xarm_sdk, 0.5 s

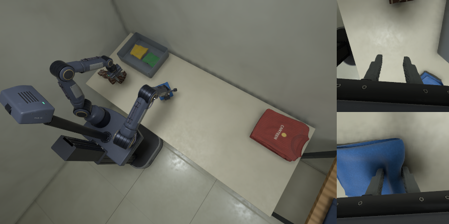R 556 -140 21, 14 18 -97, -59 -77 -23, 35. L 423 211 241, 0 0 -100, 99 -17 0, 40. Base. Camera 180 -630 1341, 18 28 -94, 56 -82 -13
right.set_servo_cartesian([555.9, -140.2, 20.8, -166.6, 0.0, -37.2])
right.set_gripper_position(271)
left.set_servo_cartesian([423.3, 211.4, 240.6, 179.9, -0.1, 80.1])
left.set_gripper_position(308)
base.move(0.0, 0.0, 0.0)

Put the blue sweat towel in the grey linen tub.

right.set_servo_cartesian([559.0, -136.4, 19.8, -166.7, 0.0, -37.2])
right.set_gripper_position(217)
left.set_servo_cartesian([423.4, 211.3, 240.6, 179.9, -0.1, 80.1])
base.move(0.0, 0.1, 0.0)
